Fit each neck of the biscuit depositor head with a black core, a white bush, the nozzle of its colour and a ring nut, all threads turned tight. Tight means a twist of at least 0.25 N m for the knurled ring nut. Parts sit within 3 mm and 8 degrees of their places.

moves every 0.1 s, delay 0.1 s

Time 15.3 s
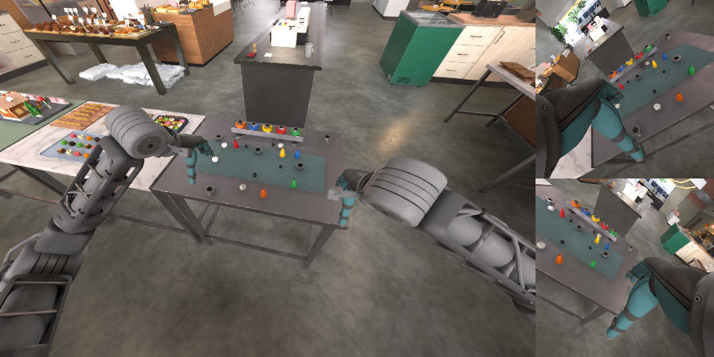C551 R545597310501600501522499598096t515488623i521606624m504606625r487607622e611581240 L446597341500600501479500402096t515512623i521394624m504394625r487393622e381600272 E513551

hold
R500498500 L500498500
R500494500e500494500 L500494500e500494500
R500489500e500488500 L500488500e500488500
R500483500e500483500 L500483500e500483499
R500479500e500479500 L500479500e500479500
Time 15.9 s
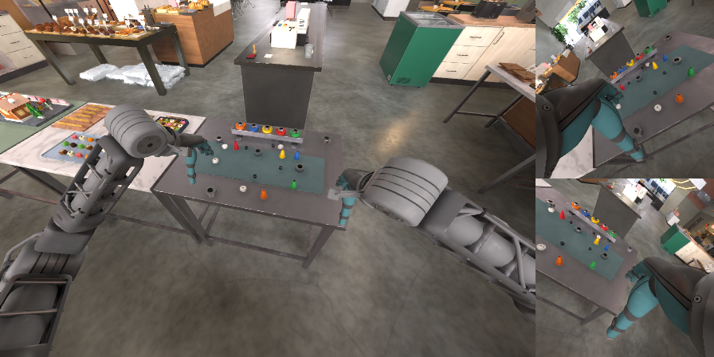C551 R552595310501600501521499598096t515488623i521606624m504606625r487607622e619580240 L453595341500600500479500402096t515512623i521394624m504394625r487393622e389599272 E513551

R500474500e500476501 L500474500e501476501
R500473501e499476501 L500474500e501476502
R500476501e500478501 L500477500e500478501
R500481500e500481500 L500481500e500481500
R500481499e500481499 L500481500e500481500
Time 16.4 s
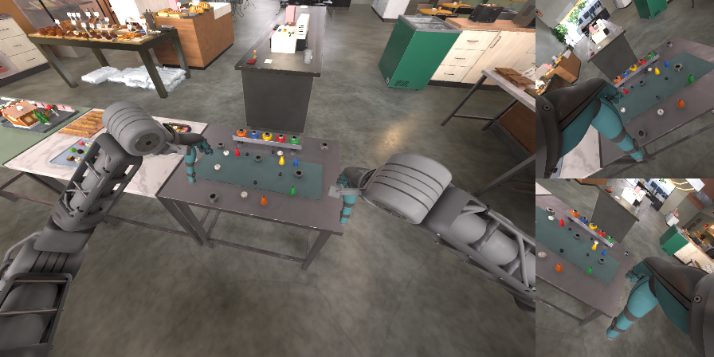C550 R549594312501600501522499598096t515488623i521606624m504606625r487607622e615580241 L450594343500600500478500402096t515512623i521394624m504394625r487393622e385600274 E513551

R500479500e500479500 L500479500e500479500
R500478500e500479500 L500478501e500479500
R500480500e500479500 L500480500e500479499
R500479500e500478500 L500479500e500478500
R500479500e500478500 L500479500e500478500
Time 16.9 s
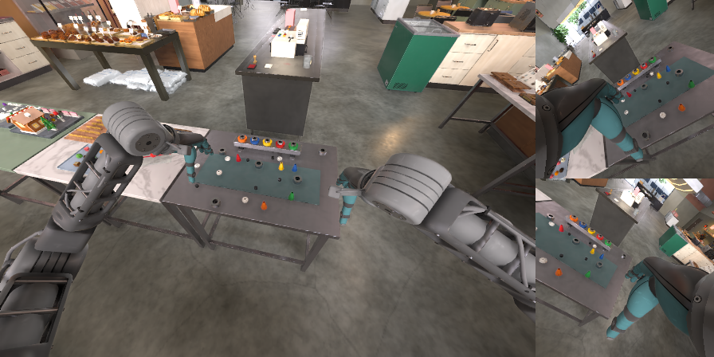C551 R548596312501600501521499598096t515488623i521606624m504606625r487607622e614582242 L448596343500600500479500402096t515512623i521394624m504394625r487393622e385602274 E513551

R500478500e500478500 L500478500e500478500
R500478500e500478500 L500478500e500478500
R500479500e500479500 L500479500e500479500
R500480500e500480500 L500480500e500480500
R500481500e500480500 L500481500e500480500
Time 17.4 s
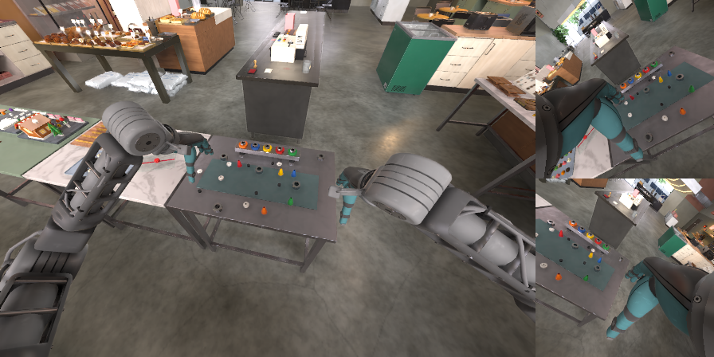C551 R545595315501600501522499598096t515488623i521606624m504606625r487607622e611581244 L446595346500600500478500402096t515512623i521394624m504394625r487393622e382601278 E513551

R500482500e500481499 L500482500e499481499
R500485500e501482499 L500485500e498482498
R500490500e501487499 L500490500e498487498
Le500494499
hold
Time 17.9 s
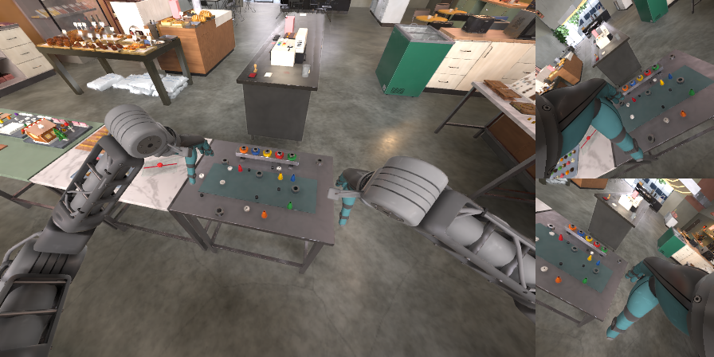C550 R548596311501600501521499598096t515488623i521606624m504606625r487607622e615580241 L449597342500600500479500402096t515512623i521394624m504394625r488393622e384600273 E513551

hold
hold
R500499500 B501500502
B504500508
B508500516
B512500525
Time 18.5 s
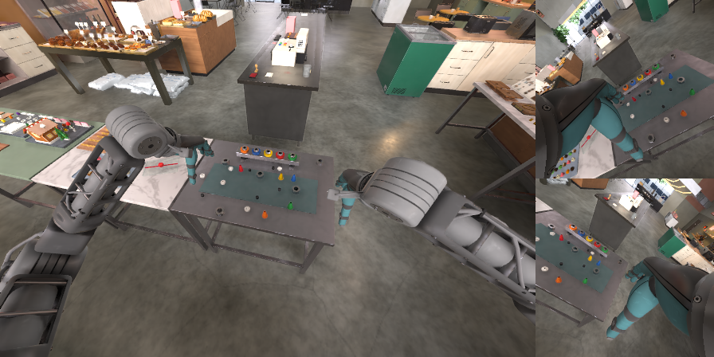C550 R547599312501600501522499598096t515488623i521606624m504606625r487607622e614583241 L448600343500600500479500402096t515512623i521394624m504394625r487393622e383603274 E513551

B516500534
B520499543
B524498550
B528497556
B532495562
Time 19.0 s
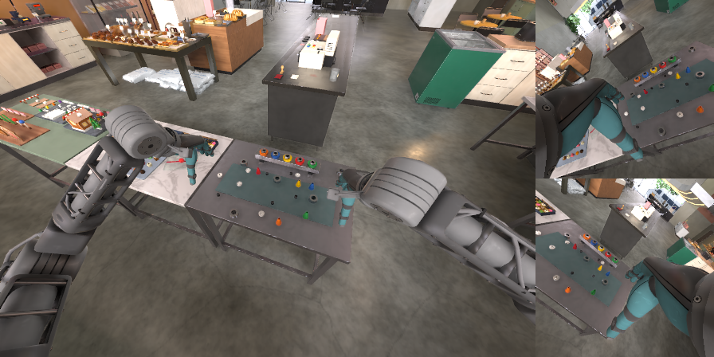C551 R549600313501600501520499598096t515488623i521606624m504606625r487607622e616584244 L449600342500600501481500402096t515512623i521394624m504394625r487393622e385604272 E513551

B535493568
B537491573
B539489577
B540486579
B540482581
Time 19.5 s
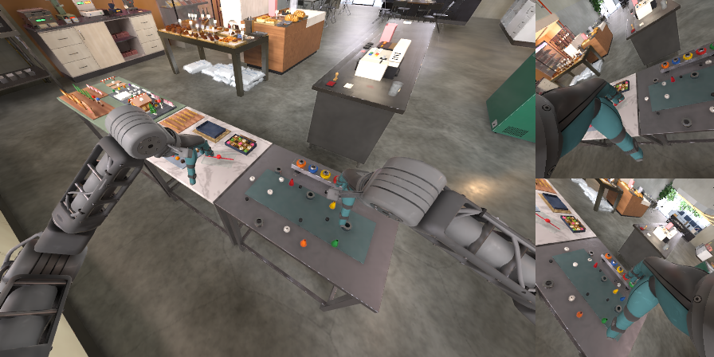C551 R548597318501600500518499598096t515488623i521606624m504606625r487607622e617581250 L448597345500600501482501402096t515512623i521394624m504394625r487393622e386600273 E513551

B540480582
B539478583
B537475582
L500500499 B534474580
B531473577
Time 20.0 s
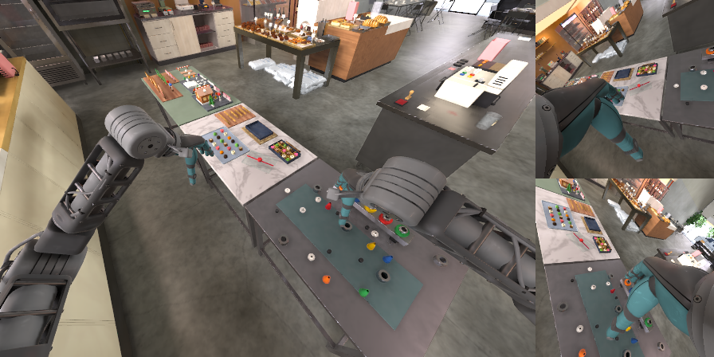C550 R546596317501600501518499598096t515488623i521606624m504606625r487607622e616580249 L446596344500600501483501401096t515512623i521394624m504394625r487393622e384599272 E513551

B527473573
B524474568
B521475563
B517477557
B513480550
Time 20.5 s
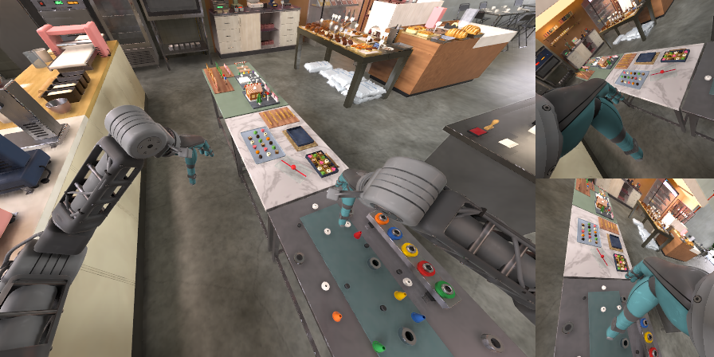C551 R551597313501600501519499598096t515488623i521606624m504606625r487607622e620581245 L451597342500600501482501402096t515512623i521394624m504394625r487393622e388601270 E513551

B510483543
B508486535
B506489526
B504492518
B502496509
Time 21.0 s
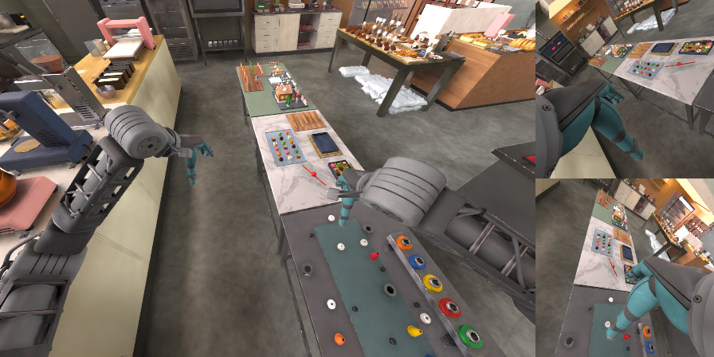C551 R549596311501600501521499598096t515488623i521606624m504606625r487607622e616580241 L449596341500600501480501402096t515512623i521394624m504394625r487393622e385600271 E513551

hold
hold
hold
hold
E498500
E483503
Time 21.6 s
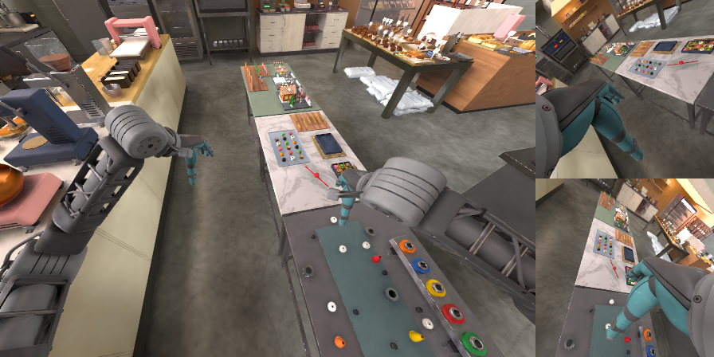C551 R550596311501600501521499598096t515488623i521606624m504606625r487607622e616580240 L450596342500600500479500402096t515512623i521394624m504394625r487393622e385600272 E513551

E456507
E423512
E391516
E367520
E352523
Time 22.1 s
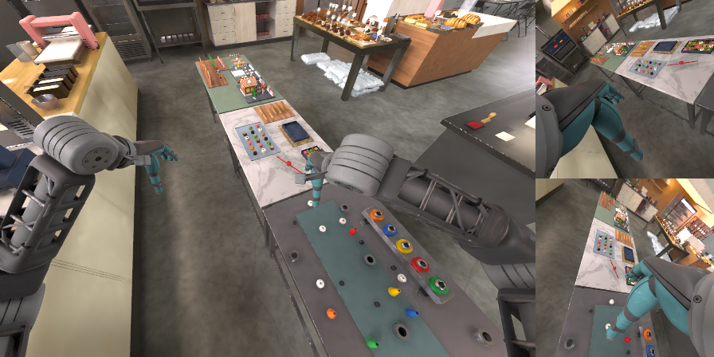C553 R533597318501600501502499600096t515488623i521606624m504606625r487607622e612581262 L429597330500600500498500400096t515512623i521394624m504394625r487393622e379601249 E497553

E349523
E356522
E375519
E403515
E438510
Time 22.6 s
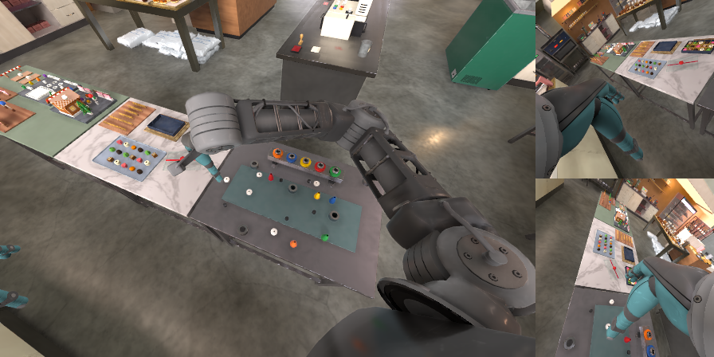C559 R460596319500600501431499572096t515488623i521606624m504606625r487607622e555580335 L378596254499600500569500428096t515512623i521394624m504394625r487393622e400599162 E453560

hold
hold
hold
hold
hold
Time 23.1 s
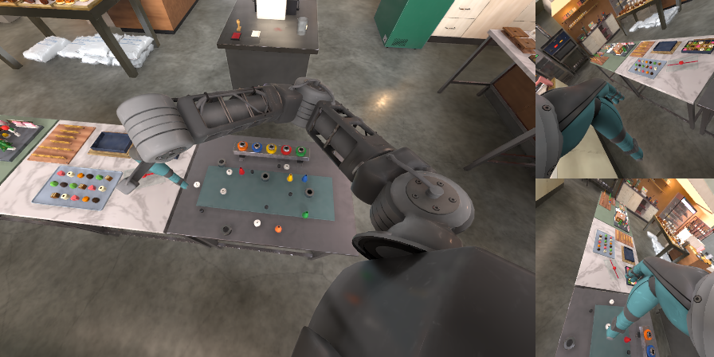C562 R437595306500600501413499550096t515488623i521606624m504606625r487607622e525579348 L378596220499600500587500451096t515512623i521394624m504394625r487393622e425599138 E440562

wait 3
Ri501500500r500487501
Ri502500500m501500500r500460494
Rm502500500r502439468
Ri502500500m502500500r503448451
Rr503474452
hold
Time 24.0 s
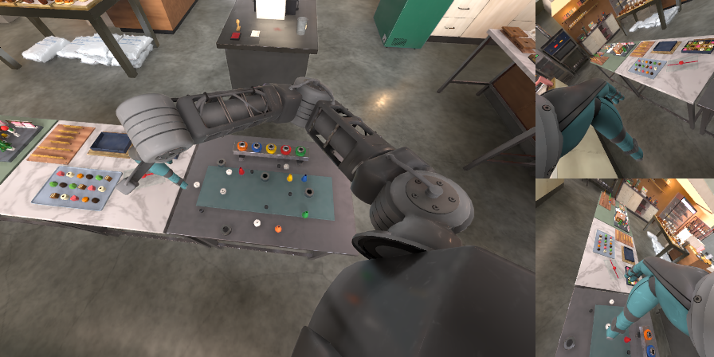C562 R437595306500600501413499549096t515488623i523605624m506606625r490542584e524579348 L378596220499600500587500451096t515512623i521394624m504394625r487393622e425599137 E440562

Rr500501490
Rr500500497
R499500500
R496502500500500501500
R491505500500500502500e495510496
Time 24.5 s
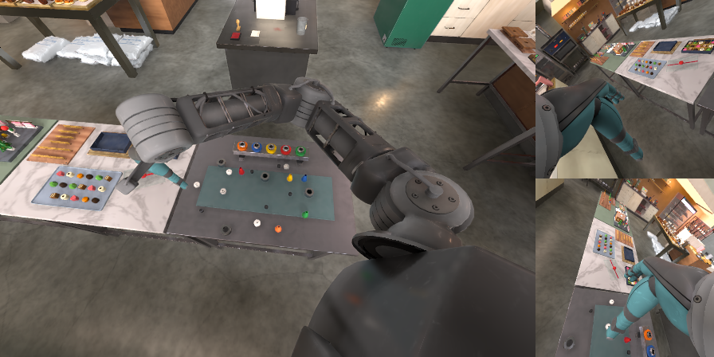C562 R437596306499600501413499549096t515488623i524605624m506606625r490540566e524579348 L378596220499600500587500451096t515512623i521394624m504394625r487393622e425599137 E440562

R485509500499501503500e493518494
R480512500499501504500e491525491
R477516501499502505500e489529487
R475521502498503505500e489534484
R474526504498504505500e491538481
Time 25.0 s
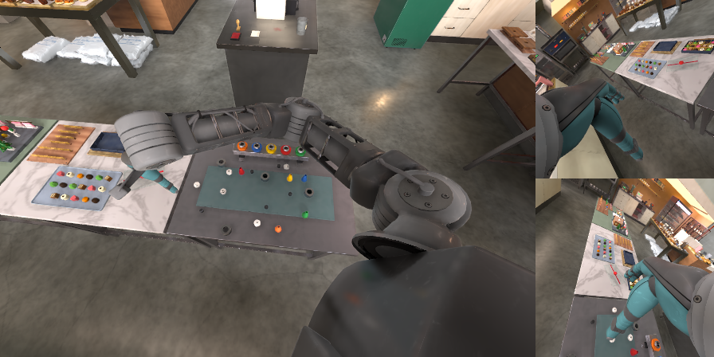C562 R427602306493600499415494552096t515488623i524605624m506606625r490540566e520589344 L378596220499600500587500451096t515512623i521394624m504394625r488393622e425599137 E440562

R475532505499505505500e492541477
R477537507499507504500e495544473
R481544508499508502500e498546469
R487549510499509501500e502545466
R493554510499509499500e506543465
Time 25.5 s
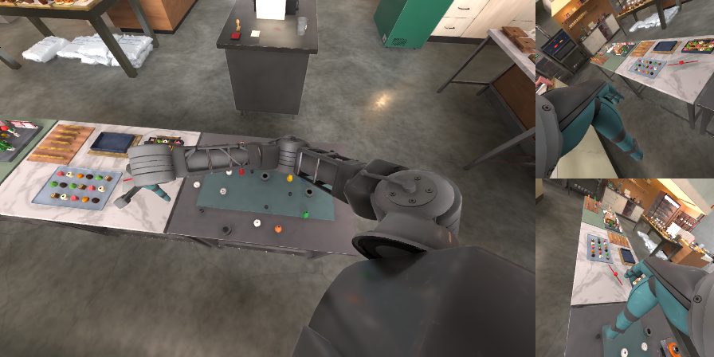C562 R414621309487599497421491561096t515488623i524605624m506606625r490540566e516612331 L378596220499600500587500451096t515512623i521394624m504394625r487393622e425599137 E440562

R499556510500509497500e508540464
R504557508501509496500e510535464
R509554506501508495500e512530466
R512550505501507495500e512525470
R513543503501506495500e511520474
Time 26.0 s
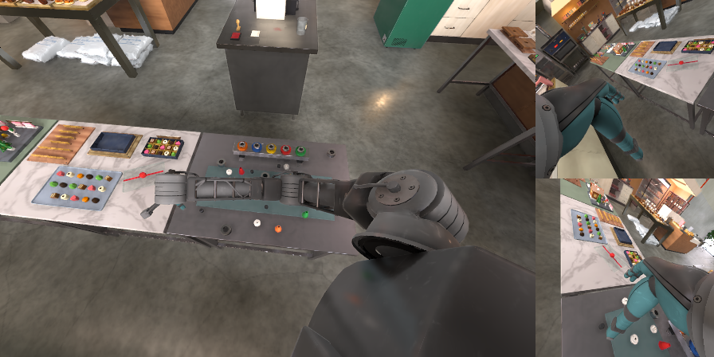C562 R416651314494600499432497573096t515488623i524605624m506606625r490540566e521632312 L378596220499600500587500451096t515512623i521394624m504394625r487393622e425599137 E440562

R512534501501505495500e508514479
R509524501501503496500e506509486
R505513501e503505492
R502505501500501499500e501502497
hold
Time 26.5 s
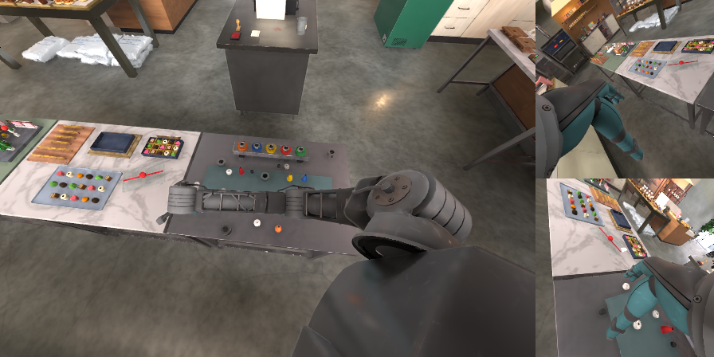C562 R421665315500600500436500577096t515488623i524605624m506606625r490540566e526639302 L378596220499600500587500451096t515512623i521394624m504394625r487393622e425599137 E440562

hold
hold
R500498500t500506501i500491501m500493500
R500496500t500512501i500485501m500488500e500496508
R500494500t500513501i500486501m500488500e500495511
R500494501t500513500i500489500m500488500e499495510
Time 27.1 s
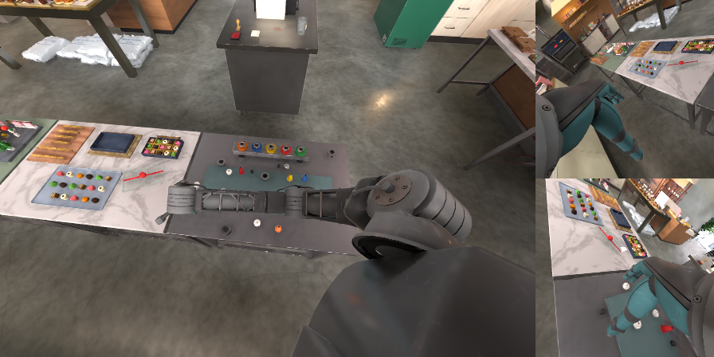C562 R421664315500600500437500577090t515493624i524597626m506600625r490540566e525638303 L378595220499600500587500451096t515512623i521394624m504394625r487393622e425599138 E440562

R500497500500500500500t500512500i500489500m500488500e500496509
R500500500t500513500i500489500m500488500e501496508
R500507501t500513500i500489500m500488500e502499504
R500515501t500511500i500488500m500488500e503502500
R501522500t500510500i500495500m500488500
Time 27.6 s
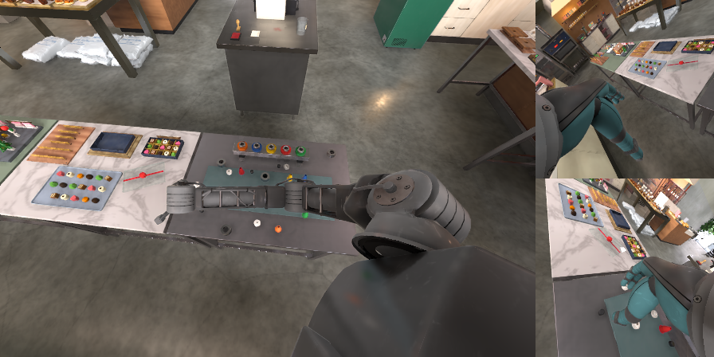C562 R421664315500600500437500577052t515513624i524579626m506582625r490540566e525636307 L378596220499600500587500451096t515512623i521394624m504394625r487393622e425599137 E440562

R501526501501500500500t500508500i500494500m500495500
R500528501t500502500m500495500
R500528500t500502500e504500502
R500528501t500504499i500497499m500496499e503499503
R500527503t500502500i500499500m500499500
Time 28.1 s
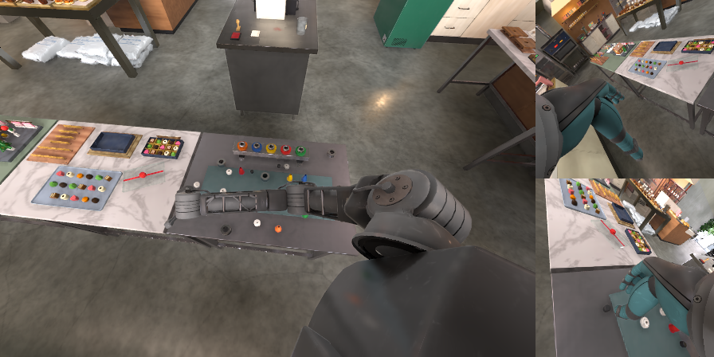C562 R421677315500600501437500577032t515523624i524570626m506570625r490540566e527638306 L378595220499600500587500451096t515512623i521394624m504394625r487393622e425599138 E440562

R501526501
R500524500i500501500
R500521500
R500517500
R500514500
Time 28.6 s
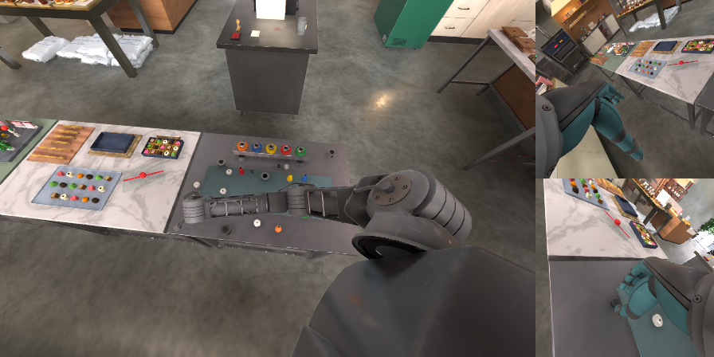C562 R421691317500600501437500577029t515525624i524569625m506569625r490540566e528639305 L378596220499600500587500451096t515512623i521394624m504394625r487393622e425599137 E440562

R500513500501500500500
R500511500
R501509500
R501507501
R500506501
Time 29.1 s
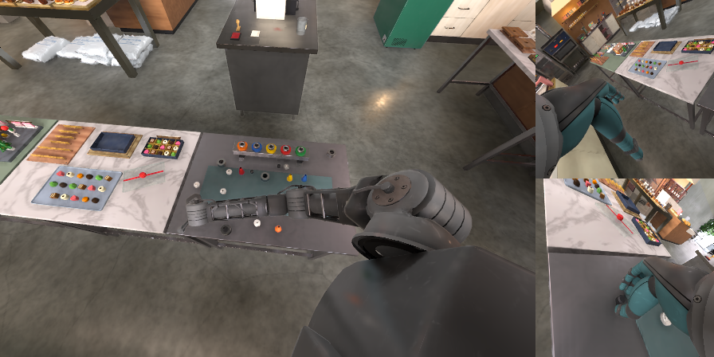C562 R421698317500600502437499577030t515524624i524569625m506569625r490540566e528639303 L378596220499600500587500451096t515512623i521394624m504394625r487393622e425599137 E440562

R499503500
R499501500
R500501500
hold
hold
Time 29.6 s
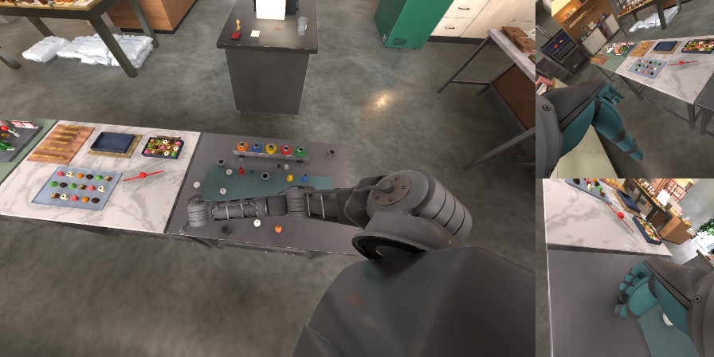C562 R421699317500600502437499577030t515524624i524569625m506569625r490540566e527639303 L378596220499600500587500451096t515512623i521394624m504394625r487393622e425599137 E440562

Rt500505500i500496500m500495500
hold
Rt500505500i500496500m500495500
Rt500505500i500495500m500495500
Rt500504500m500495500
Rt500504500i500495500m500495500
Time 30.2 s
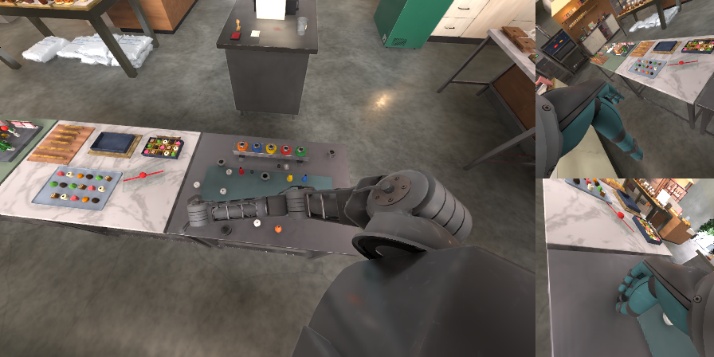C562 R421699317500600502437499577019t515530624i524564625m506563626r490540566e527639303 L378596220499600500587500451096t515512623i521394624m504394625r487393622e425599137 E440562

Rt500504500i500495500m500494500
Rt500499500i500495500m500500499
Rt500499500i500495500
Ri500495500
Ri500495500
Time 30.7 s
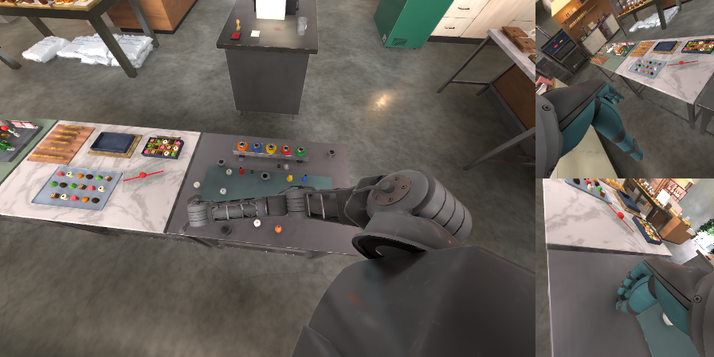C562 R421699317500600502437499577012t515531625i524557625m506560625r490540566e527639303 L378596220499600500587500451096t515512623i521394624m504394625r487393622e425599137 E440562

Rt500504499i499499499
Rt500509498i499498499m500498500r500500498
Rt500507498r500500497
R500497500t500506498m500497499
R501491501t501506498i499497498m500496498r500500497
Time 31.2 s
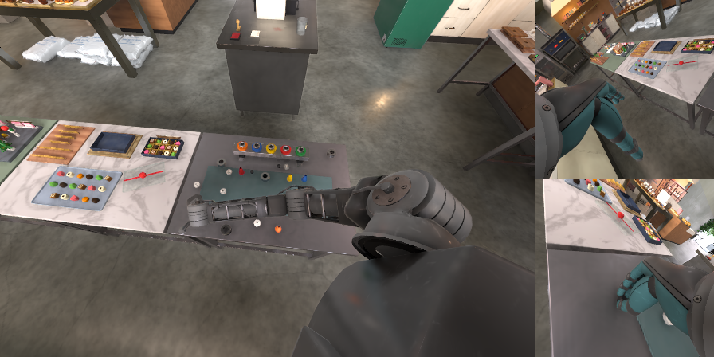C562 R421699317500600502437499577009t515534624i524554625m506561625r490540564e527639303 L378596220499600500587500451096t515512623i521394624m504394625r487393622e425599137 E440562

R505486509500501500500t500502499i500499499r500500497
R510482521500502501500t500502500m500499500
R517481534500504500500t500502500r500501498e516496521
R521482543500506500500t500500502i500499502m500498502r500500505
R523483548500506500500
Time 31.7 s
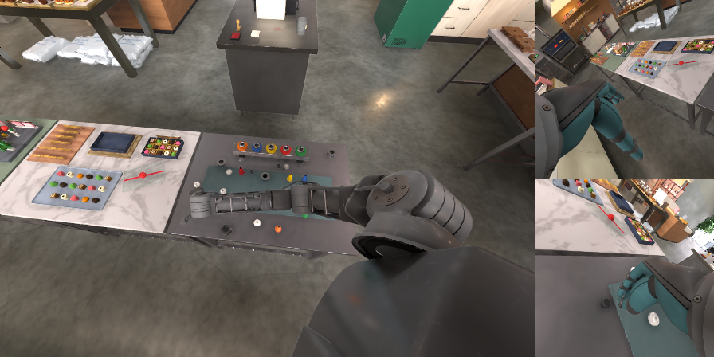C562 R425692325500600502439499579000t515539623i523552624m506557624r490540560e532639308 L378596220499600500587500451096t515512623i521394624m504394625r487393622e425599137 E440562

R524484548500506500500t500501502i500498501m500496501
R525485548500506500500t500504500i500498499m500495500
R522488544500506500500t500503499i500497499m500498499
R513494526t500508497i499496498m500496498r500500499
Rt501511496i499494498m500496497r500500497
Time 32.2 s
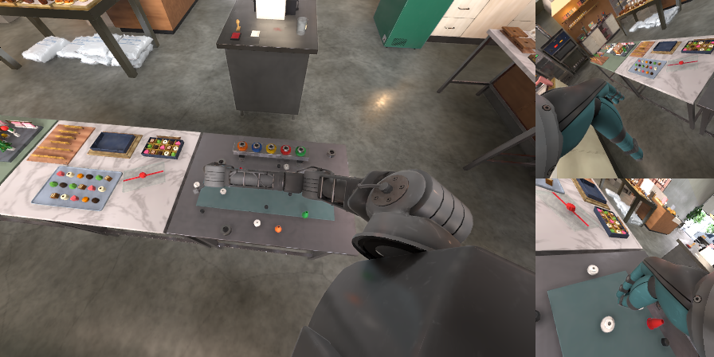C562 R438683350500600501449499586000t515541625i524551626m506552625r490540566e542636319 L378596220499600500587500451096t515512623i521394624m504394625r487393622e425599137 E440562

R500500499t501509497i499495498m500497498
Rt501503499i500498499m500499500r500500497
Ri499498499r500500497
hold
Rt500503499r500501498
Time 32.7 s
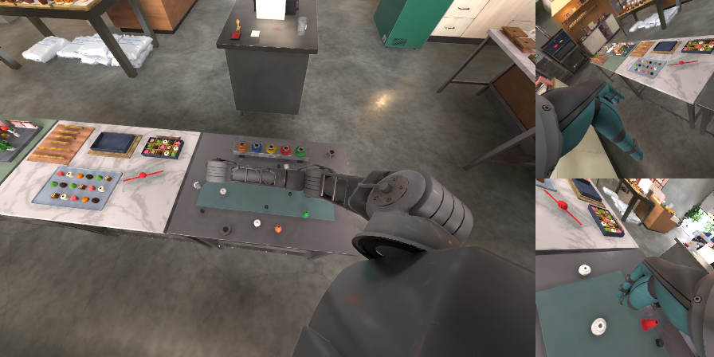C562 R439683352500600502449498586000t515542624i524550625m506552625r490540562e543635319 L378596220499600500587500451096t515512623i521394624m504394625r487393622e425599137 E440562

R500498500t500502500i499499500m500501500r500501500
R500494499t500495500i501506500m500507500r500500502
R498491496t500486500i502514501m500513500r500499505
R494492489t500483500i501515500m500516500r500499505
R489498478i500514500
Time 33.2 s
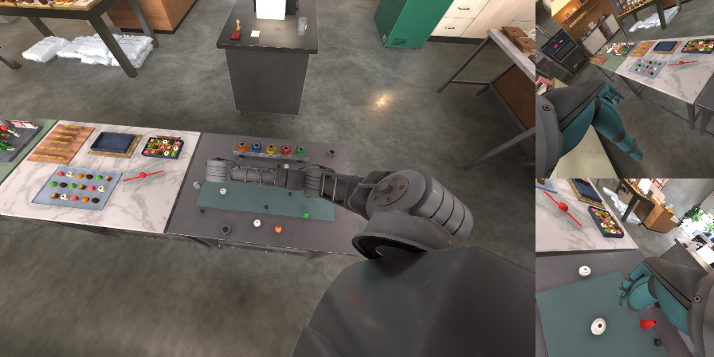C562 R438681352500600502449498586004t515538624i524555625m506557625r490540562e543635320 L378596220499600500587500451096t515512623i521394624m504394625r487393622e425599137 E440562

R484506467i499508499
R481514459
R480518457i499501500
R480519458
R481520460e481503480
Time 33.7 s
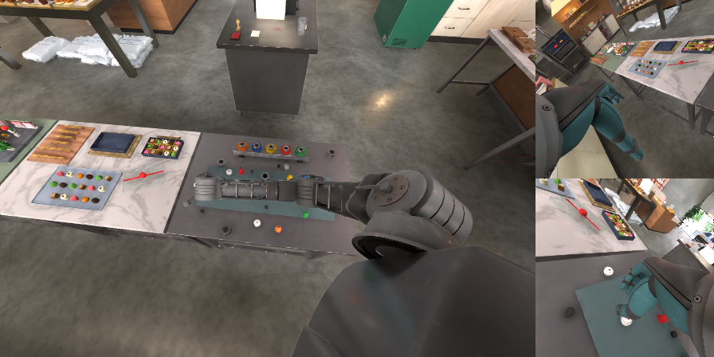C562 R430685334500600502449499586030t515525624i524569625m506569625r490540566e535638311 L378596220499600500587500451096t515512623i521394624m504394625r488393622e425599137 E440562

R484520465499499500500
R488519474
R492517483
R496515490
R498513496
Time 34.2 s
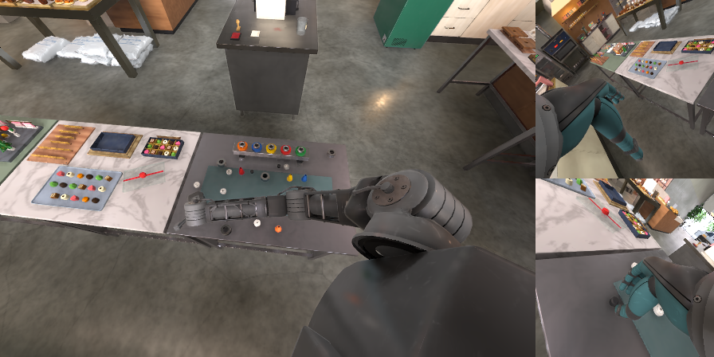C562 R422695318500600501449499586030t515524624i524569625m506569625r490540566e527640302 L378596220499600500587500451096t515512623i521394624m504394625r487393622e425599137 E440562

R500509499
R500505500
hold
hold
hold
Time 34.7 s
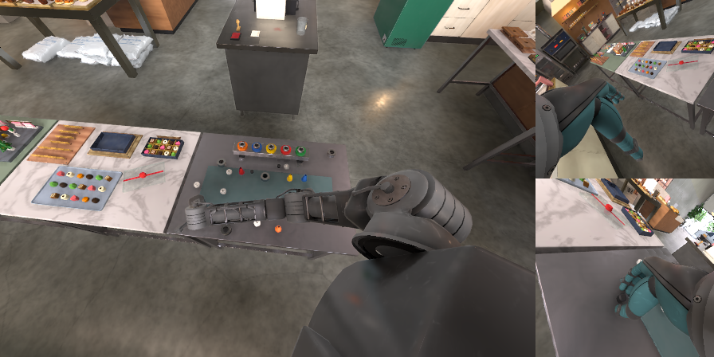C562 R422700317500600501449499586030t515524624i524569625m506569625r490540566e526640300 L378596220499600500587500451096t515512623i521394624m504394625r488393622e425599137 E440562

Rt500504500i500495500m500496500
hold
Rt500504500i500495500m500496500
Rt500504500i500495500m500496500
Ri500495500m500496500
Rt500503500i500495500m500496500
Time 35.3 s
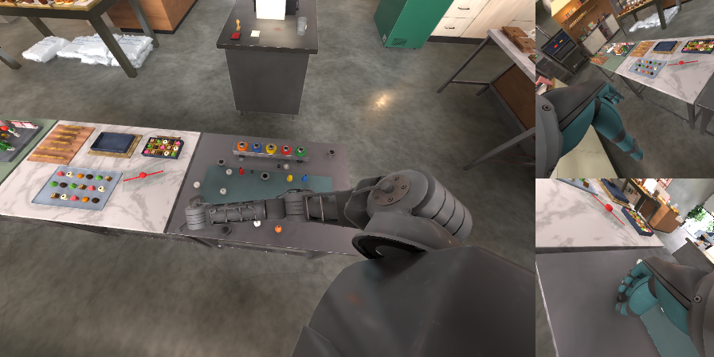C562 R422700317500600501449499586020t515529624i524563625m506564625r490540566e526640300 L378596220499600500587500451096t515512623i521394624m504394625r487393622e425599137 E440562

Rt500503500i500495500m500496500
Rt500504500i500495500m500496500
Rt500504500i500494500m500496500
Rt500501500i500499500m500499500
Rt500505499i499498499m500498499r500500499
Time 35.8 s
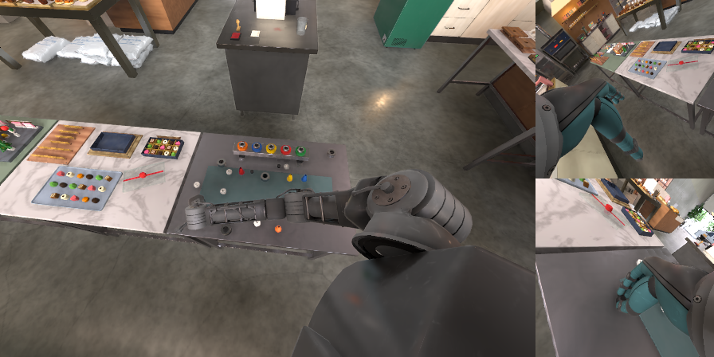C562 R422700317500600501449499586011t515532625i524557626m506559625r490540566e526640300 L378596220499600500587500451096t515512623i521394624m504394625r487393622e425599137 E440562

Rt501510497i499496498m500497498r500500497
R500498500t501512496m500496497
R501492501i499495498m500496498r500500497
R504486508500502500500t500505499r500500497
R510483520500505500500t500501500m500498500r500500497
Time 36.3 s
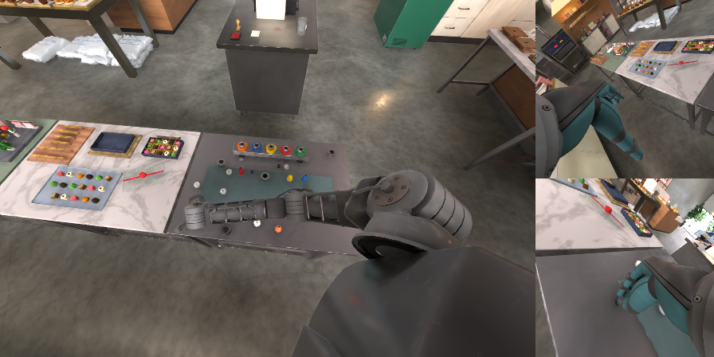C562 R422697317500600501449499586000t516541622i523552624m506556623r490540562e526640300 L378596220499600500587500451096t515512623i521394624m504394625r487393622e425599137 E440562

R515481533501507500500t500501500r500500497
R520482542501509499500t499498502i501499501m500499502r500500505
R523483547500510499500t499498502m500498502e514495521
R524484548500510500500t500499502i501498501e515494522
R524485549500510500500t500503500m500496500e514495519
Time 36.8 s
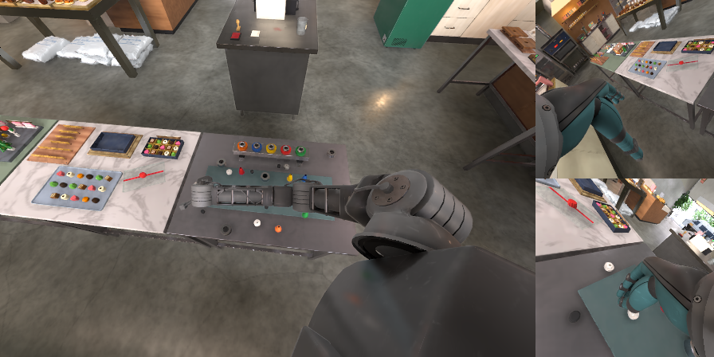C562 R432687337500600501463499593000t515539624i524552625m506554625r490540565e532639308 L378596220499600500587500451096t515512623i521394624m504394625r487393622e425599137 E440562

R521488542500509500500t500504500e511495515
R511494523500505500500t500503499i499498499m500498499
R503498507t501507497i499496498m500496498r500501498
Rt501511496i498494498m499494497r500500497
Rt500504499i499498499m500498499
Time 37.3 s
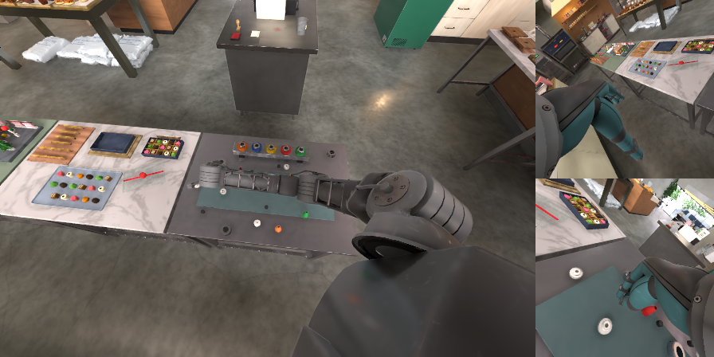C562 R439683351500600501472499596000t515542624i524550625m507551625r490540565e537637315 L378596220499600500587500451096t515512623i521394624m504394625r487393622e425599137 E440562

Ri499498500r500500497
R500498500t501501500i500501500m500501500
R500493499t500494500i501508501m500508501r500500501
R497491495500497500500t500486500i502514500m501516501r500500504
R494493488500492500500t500484500i501518500m500517500r500500505
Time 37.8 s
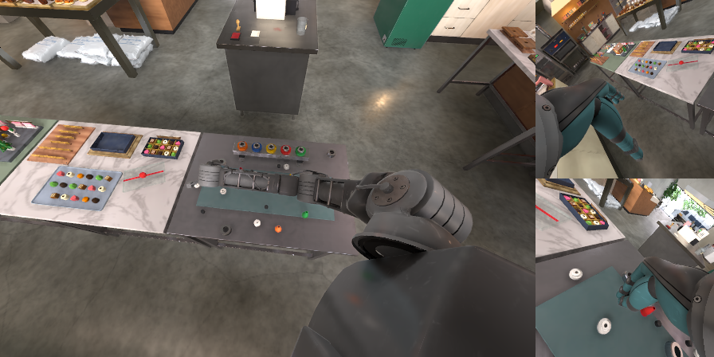C562 R439681351500600501472499596000t515539624i523551626m506555625r490540562e537637315 L378596220499600500587500451096t515512623i521394624m504394625r487393622e425599137 E440562

R489499477500485500500i500514499r500500503
R484508466500479500500
R481515458500475500500
R480519457499474500500
R481520459499474500500i500501499
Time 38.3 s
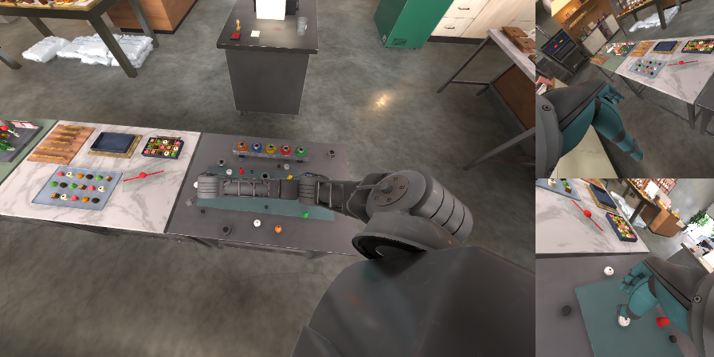C562 R431685335500600502440499580029t515525624i524569626m506569625r490540566e538638314 L378596220499600500587500451096t515512623i521394624m504394625r487393622e425599137 E440562

R481521460500475501500e495500498
R484521466500479501500
R489520476500485500500
R493518485499491500500
R497516493499496500500
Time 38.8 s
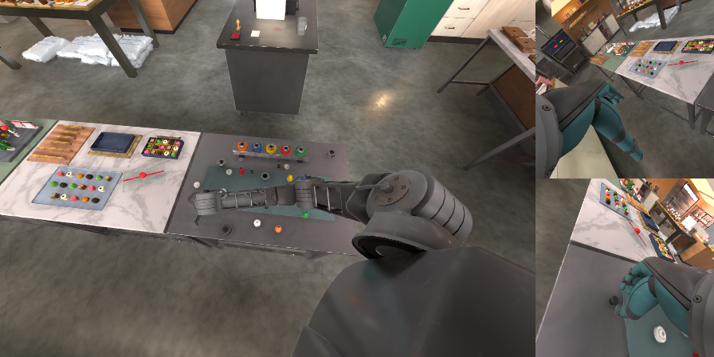C562 R423696317500600502415499553030t515524624i524569625m506569625r490540566e535638311 L378596220499600500587500451096t515512623i521394624m504394625r487393622e425599137 E440562

R499513498500498500500
R500509499
R500505500
hold
hold
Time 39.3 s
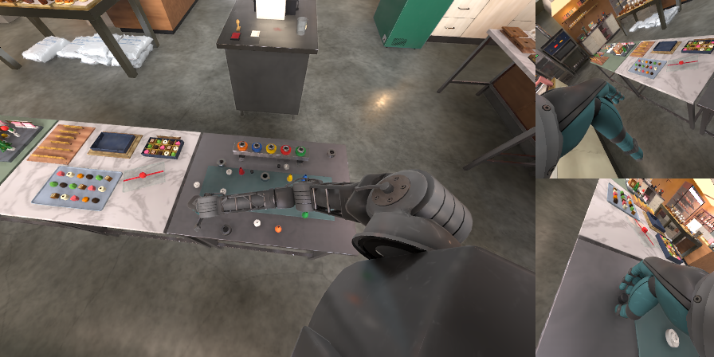C562 R422701316500600502414499550030t515524624i524569625m506569625r490540566e534639310 L378596220499600500587500451096t515512623i521394624m504394625r487393622e425599137 E440562

R500500500
hold
Rt500504500i500496500m500496500
hold
Rt500504500m500496500
Rt500504500i500496500m500496500
Ri500496500m500496500
